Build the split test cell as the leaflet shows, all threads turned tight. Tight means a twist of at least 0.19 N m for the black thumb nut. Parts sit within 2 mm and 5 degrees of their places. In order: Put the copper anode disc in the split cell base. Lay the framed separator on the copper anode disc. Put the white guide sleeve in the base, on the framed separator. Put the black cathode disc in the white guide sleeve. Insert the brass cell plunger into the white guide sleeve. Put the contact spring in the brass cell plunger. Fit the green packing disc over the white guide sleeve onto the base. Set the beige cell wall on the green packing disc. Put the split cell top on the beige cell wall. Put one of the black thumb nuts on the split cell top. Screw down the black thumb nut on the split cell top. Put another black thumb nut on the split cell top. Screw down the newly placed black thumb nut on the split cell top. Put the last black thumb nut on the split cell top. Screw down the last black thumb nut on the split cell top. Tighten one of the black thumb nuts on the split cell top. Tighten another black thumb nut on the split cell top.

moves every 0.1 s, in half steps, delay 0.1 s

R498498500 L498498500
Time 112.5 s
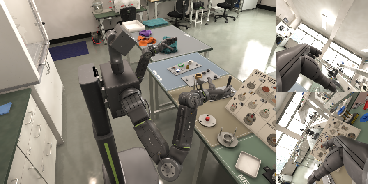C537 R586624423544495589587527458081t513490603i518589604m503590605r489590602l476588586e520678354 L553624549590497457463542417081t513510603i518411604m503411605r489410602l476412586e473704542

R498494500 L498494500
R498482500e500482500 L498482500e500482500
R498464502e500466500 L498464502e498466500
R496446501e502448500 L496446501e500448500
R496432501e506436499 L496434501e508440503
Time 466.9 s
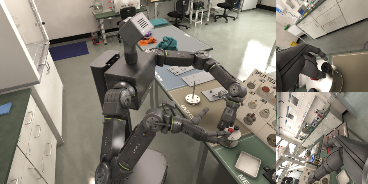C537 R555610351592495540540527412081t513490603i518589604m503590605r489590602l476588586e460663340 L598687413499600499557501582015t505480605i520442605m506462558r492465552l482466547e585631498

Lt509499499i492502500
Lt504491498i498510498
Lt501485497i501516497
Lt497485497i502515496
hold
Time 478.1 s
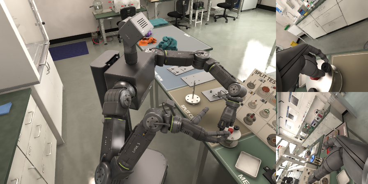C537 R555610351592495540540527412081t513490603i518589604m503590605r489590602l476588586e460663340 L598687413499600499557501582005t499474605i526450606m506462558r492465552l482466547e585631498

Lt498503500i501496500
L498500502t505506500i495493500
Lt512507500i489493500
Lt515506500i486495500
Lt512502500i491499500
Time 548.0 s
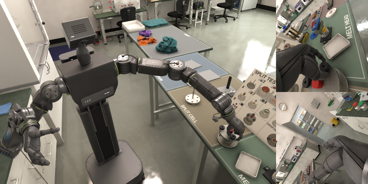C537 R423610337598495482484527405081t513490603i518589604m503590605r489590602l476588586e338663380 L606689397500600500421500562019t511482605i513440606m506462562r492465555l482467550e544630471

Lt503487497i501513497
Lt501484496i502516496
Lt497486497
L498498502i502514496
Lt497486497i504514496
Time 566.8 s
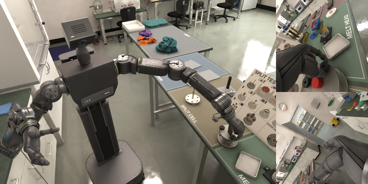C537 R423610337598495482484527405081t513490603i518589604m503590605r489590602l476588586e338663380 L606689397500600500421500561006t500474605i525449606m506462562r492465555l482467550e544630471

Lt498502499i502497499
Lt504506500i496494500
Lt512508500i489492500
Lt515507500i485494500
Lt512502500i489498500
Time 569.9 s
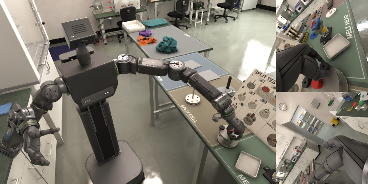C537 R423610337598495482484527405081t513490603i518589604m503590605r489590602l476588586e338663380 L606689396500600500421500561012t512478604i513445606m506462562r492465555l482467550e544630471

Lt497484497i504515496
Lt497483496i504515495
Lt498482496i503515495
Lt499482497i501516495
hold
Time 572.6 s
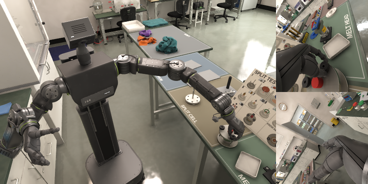C537 R423610337598495482484527405081t513490603i518589604m503590605r489590602l476588586e338663380 L606689397500600500421500561007t504476606i524450606m506462562r492465555l482467550e544630471

Lt491499499i504498500
Lt494501499i502496500
Lt502505499i497493500
Lt510507500i491492500
Lt513507500i487493500
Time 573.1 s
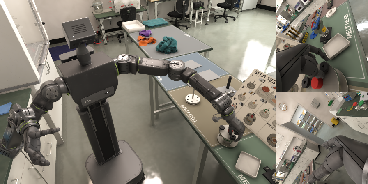C537 R423610337598495482484527405081t513490603i518589604m503590605r489590602l476588586e338663380 L606689397500600500421500562013t502479605i523443606m506462562r492465555l482467550e544630471

Lt499499500i501501500
Lt501500500i499500500m500501500
Lt506501499i496498499m500501501r500501501
hold
Lt505500500i496499500
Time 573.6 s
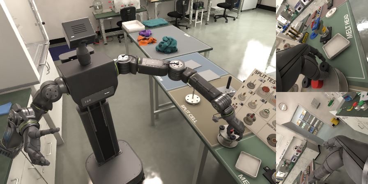C537 R423610337598495482484527405081t513490603i518589604m503590605r489590602l476588586e338663380 L606689397500600500421500562018t511481604i515440605m506463562r492466556l482467550e544630471

Lt501504500i497497500
hold
Lt500503500
Li500499500
L498494502
L498486502
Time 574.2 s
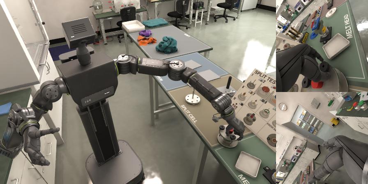C537 R423610337598495482484527405081t513490603i518589604m503590605r489590602l476588586e338663380 L606689397500600500421500562023t512485605i513437605m506463563r492466556l482467550e544630471

L500472502500500498500
L499456504503500496500
L501446506512502490500
L504440511524502479500
L507448517535504471500e498464488
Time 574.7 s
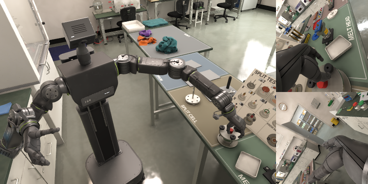C537 R423610337598495482484527405081t513490603i518589604m503590605r489590602l476588586e338663380 L606682397503600504421500562023t512485605i513437605m506463563r492466556l482467550e544626472

L512456524542504464500e497466481
L518472529545506461500e495472483
L521486536547506459500
L522500538549506459500
L521512536549504459500
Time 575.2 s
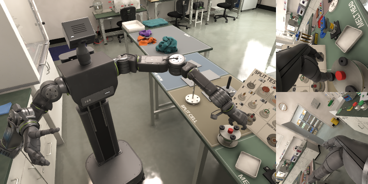C537 R423610337598495482484527405081t513490603i518589604m503590605r489590602l476588586e338663380 L611675403529590532424501565023t512485605i513437605m506463563r492466556l482467550e544621469

L517526531549504459500
L514538527547504459500
L511538520540506466500
L508532515530504475500
L504518511519502485500
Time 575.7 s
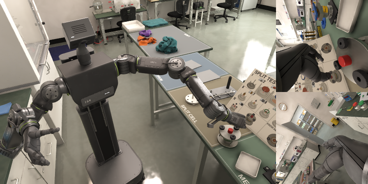C537 R423610337598495482484527405081t513490603i518589604m503590605r489590602l476588586e338663380 L615681410552564556427500568023t512485605i513437605m506463563r492466556l482467550e542625464

hold
L497502504503500496500
L497500504
hold
hold
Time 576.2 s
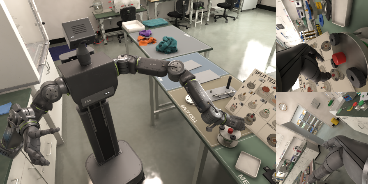C537 R423610337598495482484527405081t513490603i518589604m503590605r489590602l476588586e338663380 L616682411556557560427500568023t512485605i513437605m506463563r492466556l482467550e542627462

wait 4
L500506502
L500514502
L500526502
L498532502
L498532502
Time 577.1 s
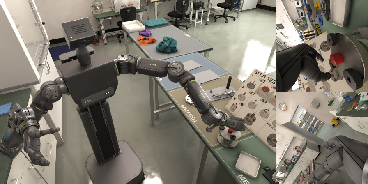C537 R423610337598495482484527405081t513490603i518589604m503590605r489590602l476588586e338663380 L616685411556558560427500568023t512485605i513437605m506463563r492466556l482467550e541629461

L498524502
L498514502
L498506502
hold
hold
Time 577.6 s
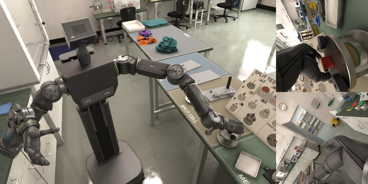C537 R423610337598495482484527405081t513490603i518589604m503590605r489590602l476588586e338663380 L616689411556558560427500568023t512485605i513437605m506463563r492466556l482467550e541631460

Lt500496500i500503500
Lt500494500i500505500
Lt500494500
Lt500495500i500505500
Lt500495500i500505500
Lt500498500i500505500
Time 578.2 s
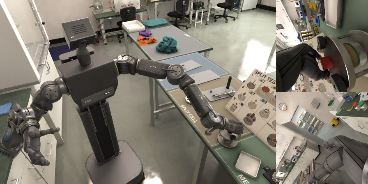C537 R423610337598495482484527405081t513490603i518589604m503590605r489590602l476588586e338663380 L616690411556558560427500568013t512479605i513442605m506463563r492466556l482467550e541631460

Lt501492498i501507498
Lt503476491i504523491m500500498r500500498l501500498
Lt505462480i507535480m500500497
Lt506459476i507538476r500500497
L498498502500502500500i506539476m500500497l500500498
L498498502500514498500r500500498
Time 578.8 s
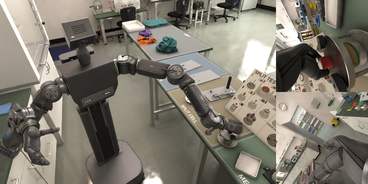C537 R423610337598495482484527405081t513490603i518589604m503590605r489590602l476588586e338663380 L616690411556558560427500568009t513476604i513445605m506463560r492466554l483467548e541631461

L497498504500526498500i508539476m500500497r500500498l500500498e513484532
L497498504500536500500r500500498l501500498
L497498506500540500500
L497498506500542502500m500500498r499500498l500500498
L497498506500542500500e512496565
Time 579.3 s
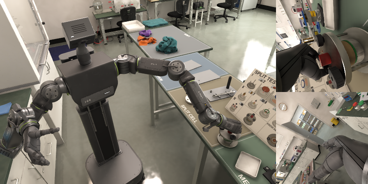C537 R423610337598495482484527405081t513490603i518589604m503590605r489590602l476588586e338663380 L616690411567557548442500581009t513475604i513444605m506463556r492466551l483467545e544627470

L497498506500542500500t505461477m500500498r500500498
L497498506500542500500
L497498506498542500500m500499498r500499498l500499499
L497498506498540500500
L497498504498530500500
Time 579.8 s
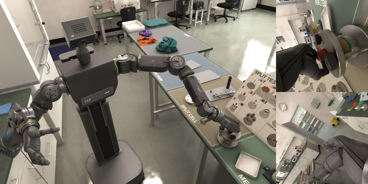C537 R423610337598495482484527405081t513490603i518589604m503590605r489590602l476588586e338663381 L615690411578557526468500595009t513475604i513444605m506462553r492465548l482466544e546627482

hold
hold
hold
hold
Lt502478492i504523491r500499500
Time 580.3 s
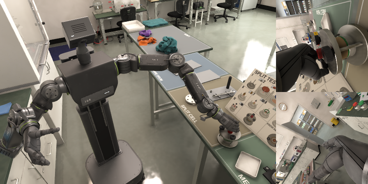C537 R423610337598495482484527405081t513490603i518589604m503590605r489590602l476588586e338663381 L615690412580557518478500598009t513475604i513444605m506462553r492465547l482466543e546627485

Lt501500500i500501500r500500499
Lt500501500i499499500r500501500
L500498502t500501500i499498500r500501500
Li500498500
Lt500501500i500497500
Lt500507500i500494500m500501503r500500502l500501503
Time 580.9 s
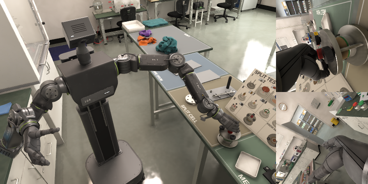C537 R423610337598495482484527405081t513490603i518589604m503590605r489590602l476588586e338663381 L615690411580557518478501598014t513478604i513441605m506462553r492466547l482466543e546627485

Lt500508500i500496500m500502506r500500505
Lt500505500i500499500m500502506r500500504
Lt500501500m500500505l501500504
Lt500499500m499499504r500500502
hold
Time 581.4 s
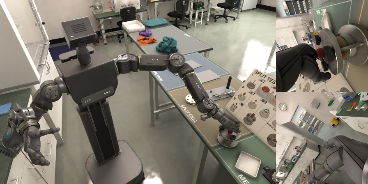C537 R423610337598495482484527405081t513490603i518589604m503590605r489590602l476588586e338663381 L616690411580557518478501598022t513485604i513438605m506464560r492466552l482467548e546627485

Lt500499500r500500502
Lm500500501r500500502l500500501
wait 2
L498498500500494500500
L498498500500488500500
L498498498500476500500
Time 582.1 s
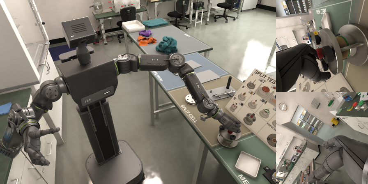C537 R423610337598495482484527405081t513490603i518589604m503590605r489590602l476588586e338663381 L616690411579557520475501597021t513484604i513438605m505463562r492466555l482467550e546627484

L501498496500466500500
L501498496500458500500
L499498494500454500500
L499498496502452500500
L499498496502452500500
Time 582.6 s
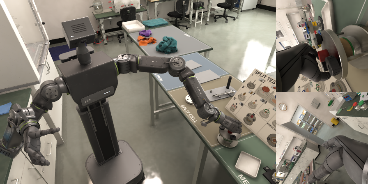C537 R423610337598495482484527405081t513490603i518589604m503590605r489590602l476588586e338663381 L616690411571558541449500586021t513484604i513438605m505463562r492466555l482467550e545629474

L501498496500456500500
L500498498500460498500
L498498498500470498500
L498498500500480500500
L498498502500490500500
